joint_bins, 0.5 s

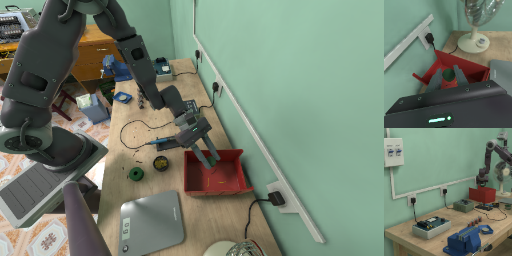R joints 26 46 -18 129 -109 38 -3, 338 -402 167, -23 -75 -62, -96 29 0, 34. Camera 171 -423 595, 48 29 -83, 52 -86 0

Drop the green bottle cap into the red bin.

136 146 130 118 120 130 141 76
